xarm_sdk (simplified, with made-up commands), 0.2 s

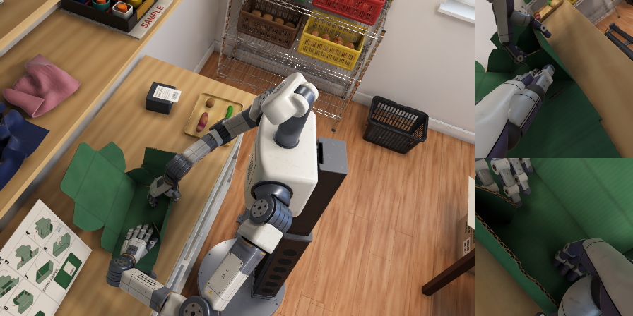R 408 -15 880, -29 -5 -96, 94 19 -29, 65, tips 15 9 124, 21 91 125, 4 87 126, -13 83 122, -28 85 109. L 459 205 847, -3 -21 -98, 13 97 -21, 30, tips 55 -104 74, 27 -144 96, 5 -153 101, -18 -145 98, -40 -123 85. Base. Camera 275 860 2366, -7 -61 -79, -98 -9 15
right.set_servo_cartesian([408.1, -14.6, 879.6, -163.0, -0.6, 101.1])
right.set_gripper_position(577)
right.move_thumb(14.7, 8.9, 124.1)
right.move_index(21.2, 91.5, 125.0)
right.move_middle(3.7, 86.6, 125.6)
right.move_ring(-12.8, 83.3, 121.7)
right.move_little(-27.7, 85.0, 109.3)
left.set_servo_cartesian([459.4, 205.4, 847.4, -167.7, -0.1, 172.6])
left.set_gripper_position(264)
left.move_thumb(55.2, -104.1, 74.0)
left.move_index(27.4, -144.4, 96.2)
left.move_middle(4.6, -153.4, 101.4)
left.move_ring(-18.0, -145.0, 97.7)
left.move_little(-39.8, -122.8, 85.2)
base.move(0.0, 0.0, 0.0)

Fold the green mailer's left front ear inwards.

right.set_servo_cartesian([402.4, -17.2, 868.0, -159.9, 0.0, 101.3])
right.set_gripper_position(550)
right.move_thumb(14.5, 10.2, 124.2)
right.move_index(21.4, 87.8, 125.9)
right.move_middle(3.7, 86.8, 125.6)
right.move_ring(-12.8, 83.1, 121.7)
right.move_little(-27.8, 85.0, 109.3)
left.set_servo_cartesian([458.1, 192.5, 845.7, -168.0, -0.2, 171.5])
left.move_thumb(55.7, -104.1, 74.2)
left.move_index(27.4, -143.4, 97.2)
left.move_middle(4.7, -153.3, 101.5)
left.move_ring(-18.1, -144.9, 97.7)
left.move_little(-39.9, -123.0, 85.1)
base.move(0.0, 0.1, 0.0)
